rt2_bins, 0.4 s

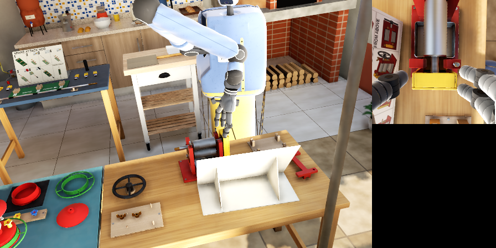R 602 -82 219, 6 -24 -97, -98 -21 -1, 77, tips 0 -51 176, 15 48 178, -15 48 178. Base. Camera 1887 -82 1039, -85 -11 -52, -7 99 -11

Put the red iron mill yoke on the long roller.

0 132 153 130 137 130 79 176 128 135 128 128 123 128 128 122 128 128 128 128
